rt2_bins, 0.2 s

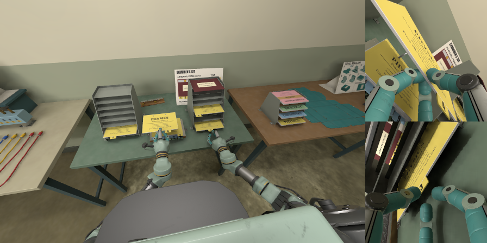R 578 -305 35, 97 0 -26, -26 0 -97, 18, tips 0 -17 146, 15 9 146, -15 9 147. L 563 42 158, 100 1 -1, 1 0 100, 0, tips 0 8 146, 5 -4 146, -5 -5 146. Base. Head -9 47. Camera 103 -15 719, 67 -11 -73, -16 -99 0

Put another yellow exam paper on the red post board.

0 128 128 128 128 128 128 223 128 128 128 128 128 128 128 128 128 128 115 111 128 130 128 178 128 128 128 128 128 128 128 128 128 128 128 128 128 128
